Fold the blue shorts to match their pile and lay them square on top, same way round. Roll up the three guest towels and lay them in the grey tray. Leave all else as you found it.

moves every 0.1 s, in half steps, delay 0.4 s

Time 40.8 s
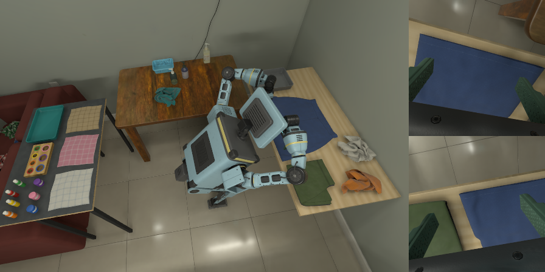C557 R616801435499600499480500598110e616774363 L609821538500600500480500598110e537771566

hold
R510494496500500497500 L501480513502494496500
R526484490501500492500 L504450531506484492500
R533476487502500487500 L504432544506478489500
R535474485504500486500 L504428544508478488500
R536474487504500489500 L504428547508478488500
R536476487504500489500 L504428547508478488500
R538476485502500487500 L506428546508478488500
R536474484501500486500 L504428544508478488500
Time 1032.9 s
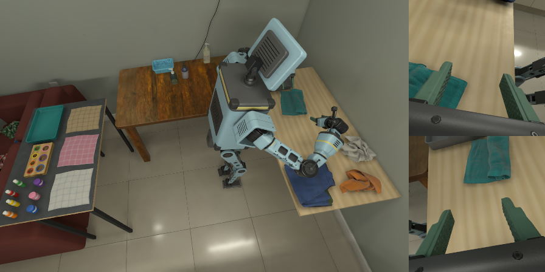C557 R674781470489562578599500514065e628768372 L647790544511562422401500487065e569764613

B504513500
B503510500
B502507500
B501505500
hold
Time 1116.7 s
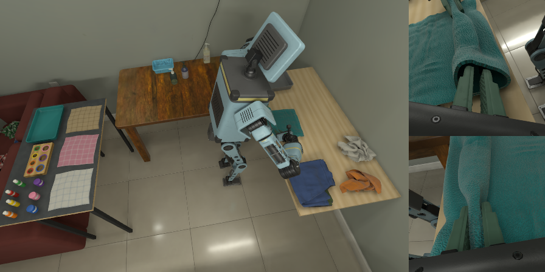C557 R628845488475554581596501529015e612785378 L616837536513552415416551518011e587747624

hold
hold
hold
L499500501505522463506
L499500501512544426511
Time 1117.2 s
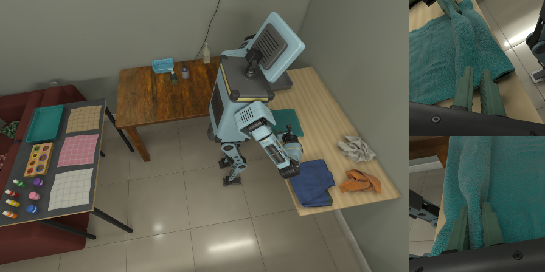C557 R628845488475554581596501529015e612785378 L615835540513552415421557523011e584745626

L500500500514552413500
L500500500514554413505
L500500500512554414500e467528511
L500502500512554414505
L499502501512552414500
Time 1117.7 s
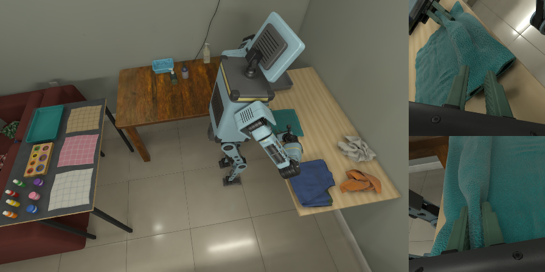C557 R628845488475554581596501529015e612785378 L615835540513552415453578540022e581747628

L500498500512552414505
L500500500514552416500
L501500499514552416505
L500500500512552414500
L500500500512554414506
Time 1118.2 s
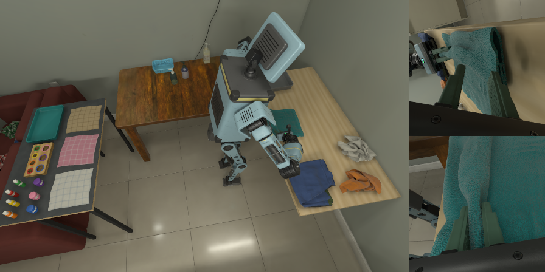C557 R628845488475554581596501529015e612785378 L615835540513551415547572551037e574753630

L500500500512552414500
L500500500514552413505
L500500500514552413500
L500500500514554413505
L500500500512554414500
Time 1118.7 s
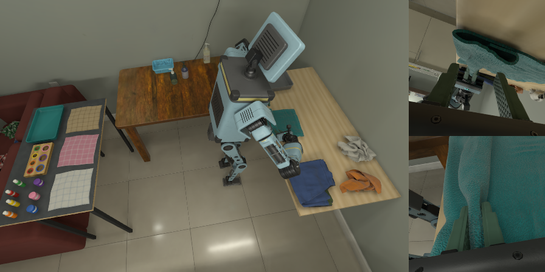C557 R628845488475554581596501529015e612785378 L615835540513552415599503516048e568757631

L500500500512554414505
L500500500512552414500
L499500499512552414505
L500500500512554414500
L500500500514554413505
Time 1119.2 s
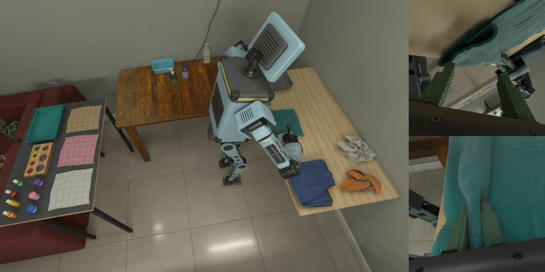C557 R628845488475554581596501529015e612785378 L615835540513552415564430467063e564762631

L500500500514552413500
L500500500512552414506
L500500500512554414500
L500500500512550420500
L500500500507530451500
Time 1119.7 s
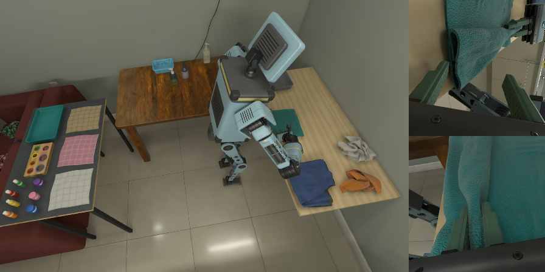C557 R628845488475554581596501529015e612785378 L615835540513552416472420447073e560765630

L499500499503510482500
L501500499500502497500
Le506496500
L500500500
hold
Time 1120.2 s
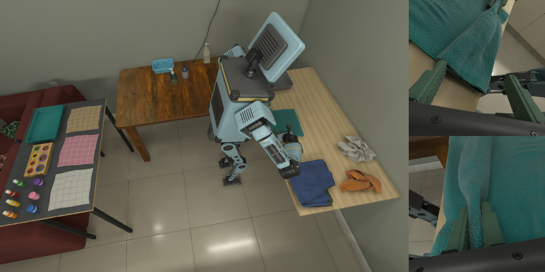C557 R628845488475554581596501529015e612785378 L615835540513552416415462463079e557768630

R500502500
hold
L501500499500502497500
L503500495502506493500
L503502492502508490500
L505502490502510487500
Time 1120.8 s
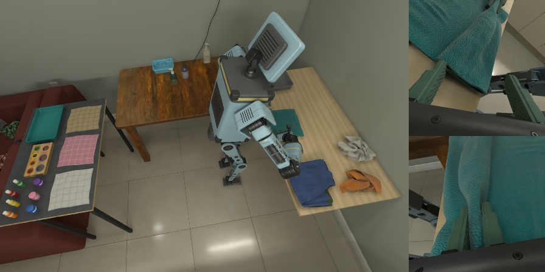C557 R628845488475554581596501529015e612785378 L615835540513552415415462464079e557768630

L505502490502510485500
L505500488502512485500
L505502485502514485500
L508502485503514482500
L508502485503514482500
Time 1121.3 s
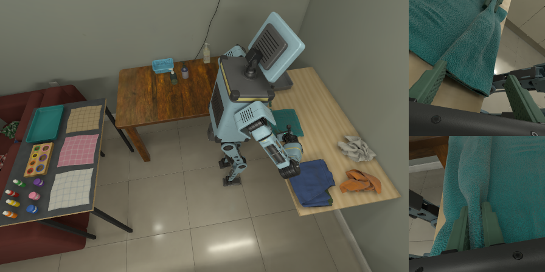C557 R628845488475554581596501529015e612785378 L616835539512552415410469468079e559769629

L507504483503514482500
L507506483504514480500
L508506485504514480500
L510506484502512485500
L511510482502506493500
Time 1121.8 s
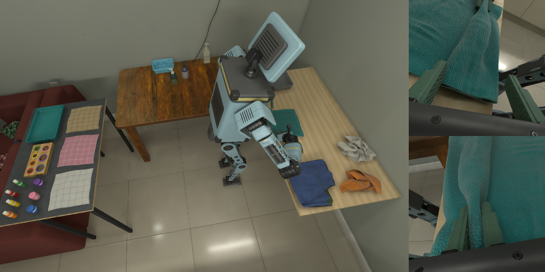C557 R628845488475554581596501529015e612785378 L618836534509552415403487481079e562773627

L510516481503502497500
L508520482503502500500
L508522485
L504522489
L501520492
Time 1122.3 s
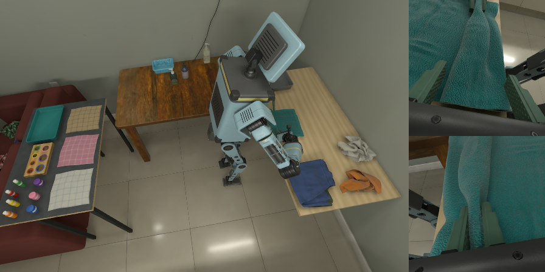C557 R628845488475554581596501529015e612785378 L620838530508553416400500490079e566776624

L500518494
L500514497
hold
hold
hold
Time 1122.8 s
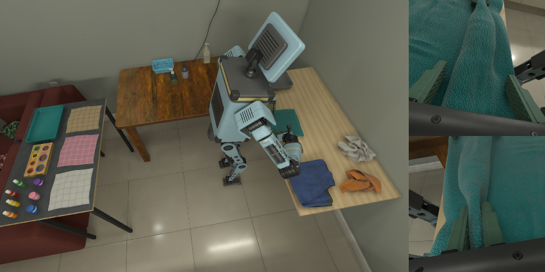C557 R628845488475554581596501529015e612785378 L622844526507554416400500491079e568780621

L500500500501500499489
hold
hold
hold
hold
hold
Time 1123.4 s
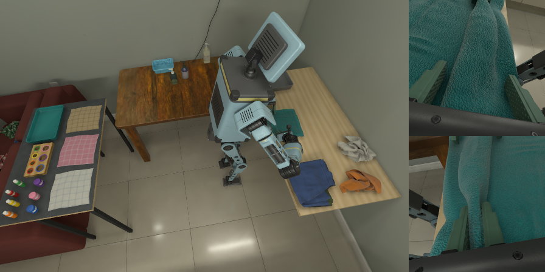C557 R628845488475554581596501529015e612785378 L622845526507554416400500491079e569781621

hold
hold
L501502501500500500489
hold
L500500500
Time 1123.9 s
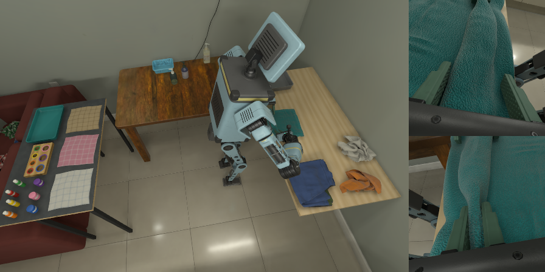C557 R628845488475554581596501529015e612785378 L622845526507555417400500491068e569781621

hold
L500500500500500500490
hold
hold
hold
L501502499500500500490
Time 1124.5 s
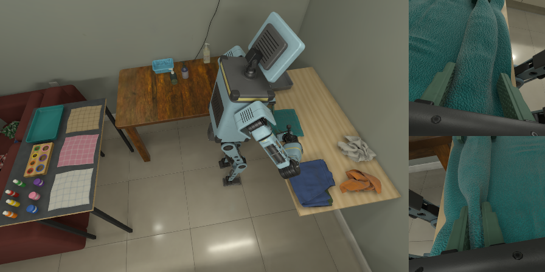C557 R628845488475554581596501529015e612785378 L622845526507555416400500491057e569781621

hold
L500500500500500500497
hold
L500500500500500500490
L500500500500500500490
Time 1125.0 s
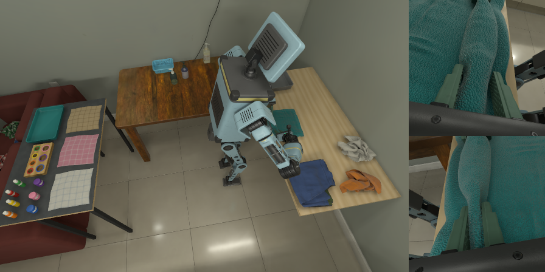C557 R628845488475554581596501529015e612785378 L622845526507554416400500491037e569781621

hold
hold
L500502500500500500490
hold
hold
L500500500
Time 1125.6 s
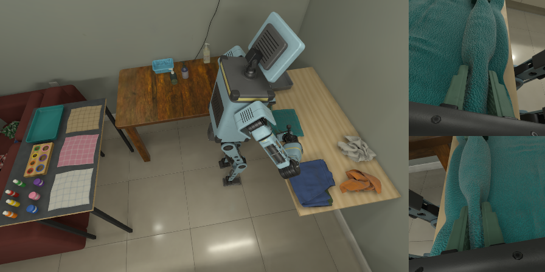C557 R628845488475554581596501529015e612785378 L622845526507554416400500491024e569781621

L500500500501500499492
L500500500501500499492
L500502500500500500493
L500502500500500500493
L500500500500500500493
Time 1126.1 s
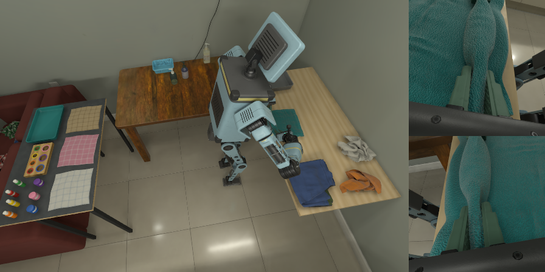C557 R628845488475554581596501529015e612785378 L622845526507554416400500491014e569781621

hold
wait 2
R503490500500506500500 L501492501500498500500
R503478500501510499500 L501480501497496500500
R503474500501512499500 L503474500497494500500
R501474501503512500500 L501474499497494500500e499484508
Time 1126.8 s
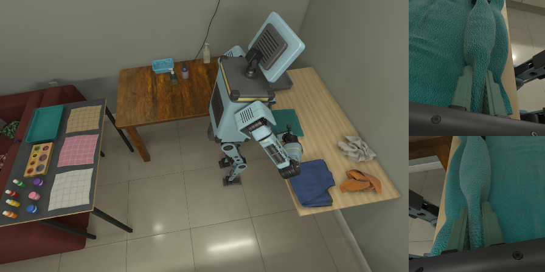C557 R628845488475554581596501529015e612785378 L622845526507554416400500491013e569781621

R501474499504512502500 L503474500496494498500e498484510
R501472499504512502500 L503474500494496500500
R501470499508508506500 L501472499490496504500
R503466500512506508500 L504466499487496506500
R504466502512504511500 L507466499485496508500
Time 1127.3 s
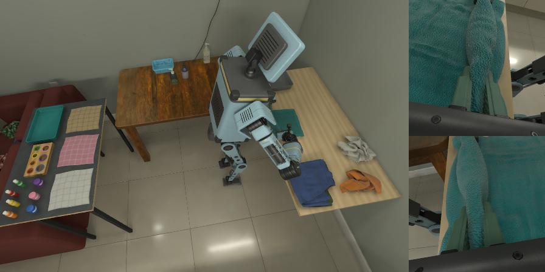C557 R628840488483553583598500520015e612782375 L622840526511553416401500487013e568778623

R507464502513504512500 L508464501484496506500
R508464501515504514500 L508464501483496507500
R510462499515504511500 L508462501483496507500
R511464501515504511500 L511464501483496507500
R511466501515504514500 L511466501481496509500
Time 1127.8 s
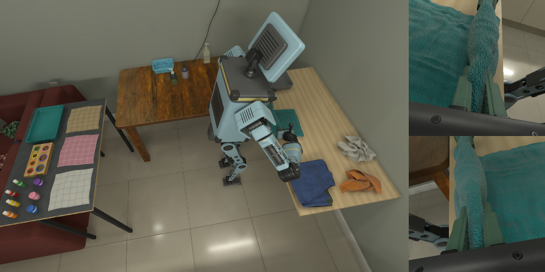C557 R629832488486545588599505513015e609781372 L623832526513545412402495483012e566777624

R511470501515504514500 L511470501482496510500
R511474501513504515500 L508474501484494512500
R508478501509506519500 L508478501486494515500
R506480500503504524500 L507482502490496522500
R507484499501504526500e510488499 L507484502493496525500
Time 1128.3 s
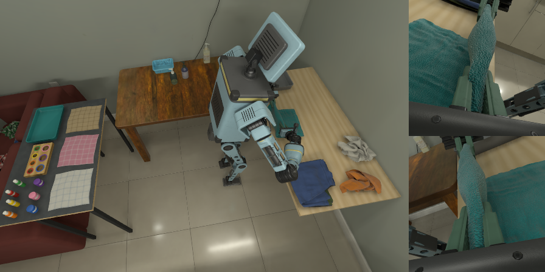C557 R632822488485531594598515511015e606782370 L626822526513531406403485481012e563778624

R507486499501504526500 L507484502493496525500
R507484499500504527500 L507484502490496525500
R507486499500504527500 L506486500491498526500
R507486499500504527500 L507486502491498526500
R507486499501504528500 L507486502491496526500
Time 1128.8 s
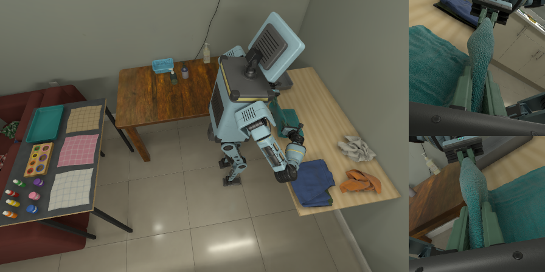C557 R634816488484522596594534508015e606782371 L628816527513522403408466480012e563778624

R507486499501504528500 L507488502491494526500
R507486499501504528500 L507488502490496528500
R507486499501504528500 L507488502490496528500
R508488501502506530500 L508488503491496529500
R508488501502506530500 L508488503491496529500
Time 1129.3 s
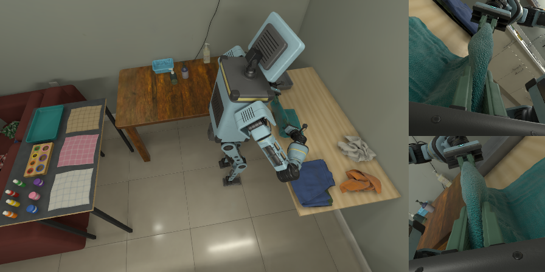C557 R636812488482518597582557505014e608781371 L630812527511517402420443481012e566777624

R509490498500504530500 L505488503491496529500
R509490498500504530500 L505490503491494529500e505492503
R507488499501506531500 L508490503491494529500
R507488499501506531500 L508490503491496529500
R509490498501504531500 L508488503490496531500
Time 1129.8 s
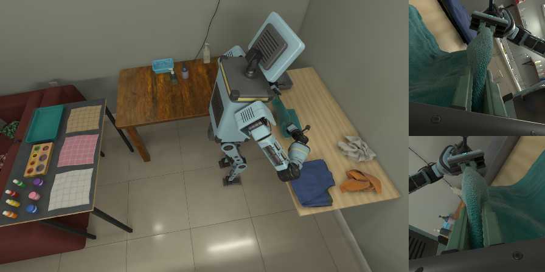C557 R638808488481511598563578503014e609781372 L632808527511511401439422484012e567777624

R511492498501504531500 L508490503490494531500
R510490499501506531500 L508490503490494531500
R509490498499506533500 L508490506491496529500
R509490498499504533500 L507490505492498531500
R511490498497502532500 L508492503494498532500
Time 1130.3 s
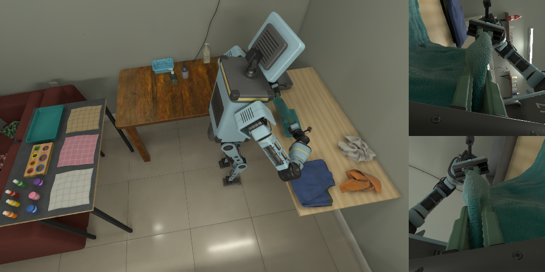C557 R640805489482506598537593501014e610780372 L634805527512506401464407490012e569776624

R511490498495500534500 L510492505494498532500
R510492499497500532500 L510492505494498532500
R510492499497502532500 L510492505495500534500
R509492498495502534500e513482499 L510492505495500534500
R510492496495500534500 L508492503495500534500
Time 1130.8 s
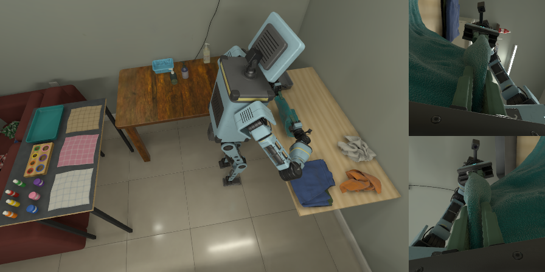C557 R643802489484502599507600499014e611779372 L637802527514502401493400497012e570775624

R510492496495500534500 L510492505495500534500
R510492499495500534500 L510492505495498534500
R510492499495500534500 L508492503494498535500
R509494498495500534500 L508492506492500534500e510486502
R510492499495502534500 L510494505494500532500
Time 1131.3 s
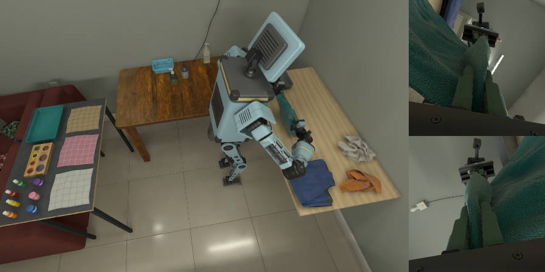C557 R645800489484501599476597495013e615775373 L639800527514501401525403503011e573772624

R510492499496502535500 L510494505495500534500
R510494499496500535500 L508494503496500535500
R510494499495500534500 L508492503495500534500
R511494498495500534500 L510494505495498534500
R510494499495500534500 L510494505495498534500
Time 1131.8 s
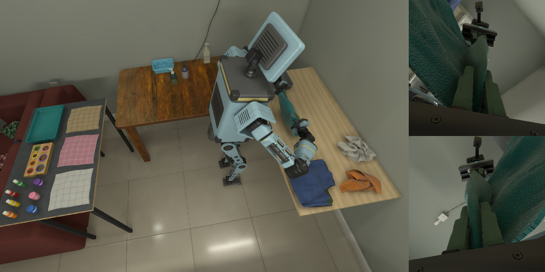C557 R647798490483500599446584491013e617772374 L642798528514499401554416508011e576769624

R510494499495500534500 L510494505495500534500
R510494499495500534500 L510494505495500534500
R510494499495500534495 L511496504495500534500
R510494499497500532495 L511494504495500534500
R510494499497500532495 L510494505495500534500
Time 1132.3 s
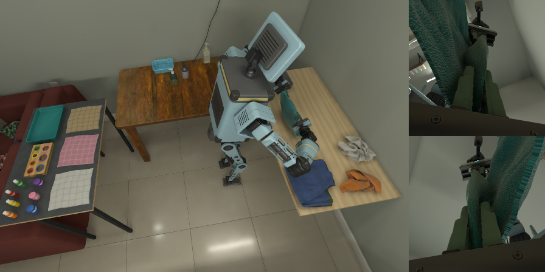C557 R650796490484498599422561488012e620770375 L644796528514498401578439512011e578767624

R510494499497500532500 L510494505495500531500
R506498500497500521500 L505498503496500520500
R501500499
hold
hold
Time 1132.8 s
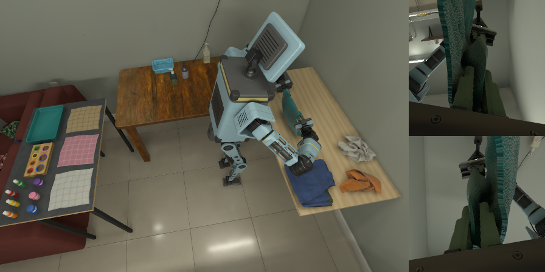C557 R653794490484497599407534486010e622767376 L647794529514497401593467514010e581765624

hold
hold
hold
hold
R501500499499500501500
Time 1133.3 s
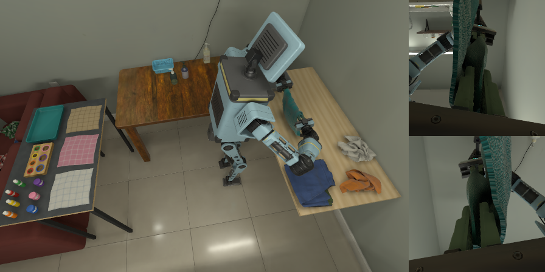C557 R654793491484496599404525486010e623767376 L648794529514496401596475515009e582764623

hold
R503500497498500513500 L504498502499498511500
R507498496497500527500 L507496502497498524500
R511496498495500534500e511480504 L508494503495500531500
R511494501495500534500 L511496504495500534500
R511494501495498534500 L511496504495500534500
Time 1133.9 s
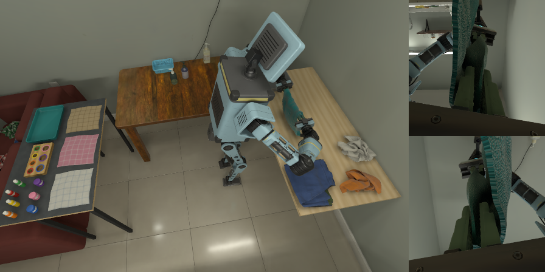C557 R654793491485497599404524486010e623767376 L648794529515497401596476515009e582764623

R510496499495498534500 L508496503495502534500
R511494501494498532500 L510496502495502534500
R511494501494500532500 L511496504495500531500e513484499
R511496501495500534500 L511496504495500531500
R508496501497498532500 L511494504497500532500
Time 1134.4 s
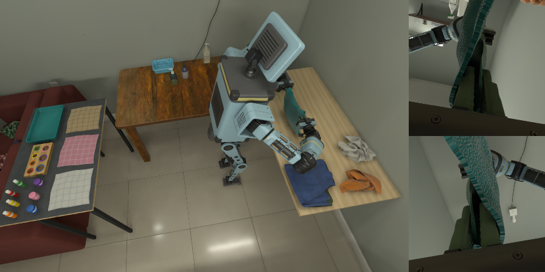C557 R657792491485497599401494485010e625763377 L650792529516497401599505515009e583762623

R508494501497498530500 L510494502495502531500
R511496501495500531500 L510496502495502531500
R511496501495500531500 L510498502495500531500
R508496501497498530500 L510496505495500531500
R508496501495498528500 L510496505495502528500
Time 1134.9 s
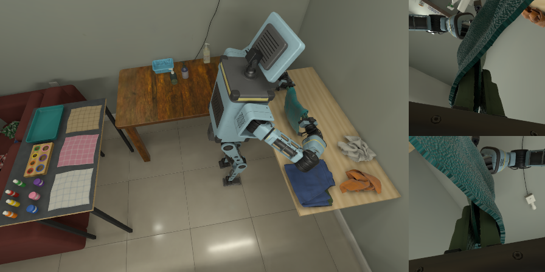C557 R659791491485497599408465484009e628760378 L653791530516497401593535514009e587759623

R511496501495500528500 L510496502495502528500
R511496501495500528500 L510496502495500528500
R510496499497498530500 L510496502495500528500
R510496499495498528500 L508498503495500528500
R508498501495500528500 L510496502497500527500
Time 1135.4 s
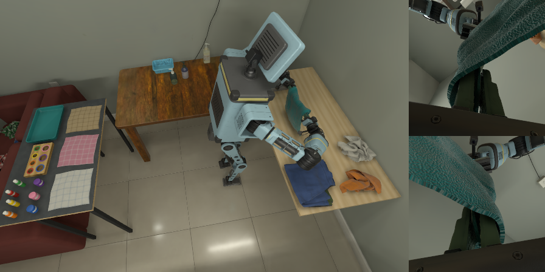C557 R662790492485497599421440486009e630758380 L656790530515497401580560510009e589757621

R508498501495500528500 L510496502497502527500
R510498499497498527500 L508498503497502527500
R511496501496498525500 L508498503496500525500
R508496501496500525500 L510496502496500525500
R508496501496500525500 L508498503497502524500
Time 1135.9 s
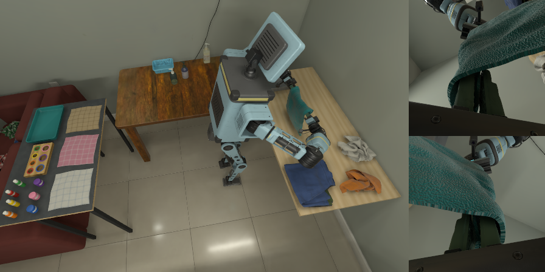C557 R665789492485497599440421489009e632755382 L659789531516497401562578507009e591755621

R508498501497500524500e509486510 L508498503497502524500
R508498501497498524500 L508498503496500522500
R510498499497498524500 L508498503496500522500
R510498499497500524500 L508498503497500524500
R507498499496500522500 L510498502496500522500
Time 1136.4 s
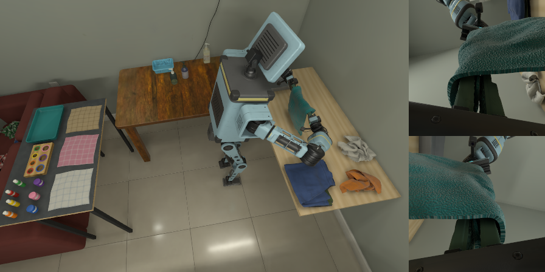C557 R667788492485497599460409491009e633753384 L661788531515497401541591504008e594753619

R507498499497498521500 L507498502497500521500
R508498501497498521500 L507498502497502521500
R508498501497500521500 L508498503496502520500e510488494
R507498499497500521500 L508498503496500520500
R507498499497500521500 L507498502497500521500
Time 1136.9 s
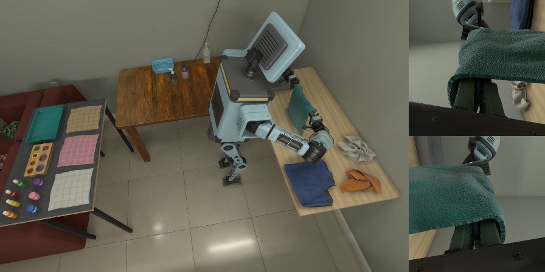C557 R670788493485497599480402494009e635750386 L664788531516497401521598500008e596751618

R507498499497500518500 L505498503497500518500
R506498500497498518500 L505498503497500518500
R506498500497498518500 L507498502497502518500
R504500499498500513500
L501500501498500504500
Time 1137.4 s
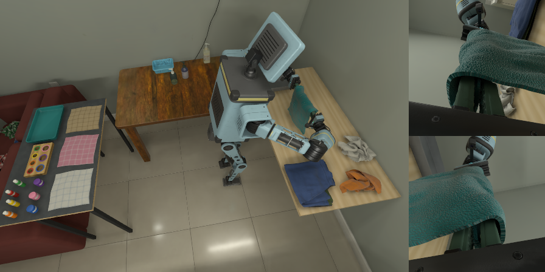C557 R672787493485497599499400497009e637749388 L666787532516497401502600497008e598749617

hold
hold
hold
R501500499
hold
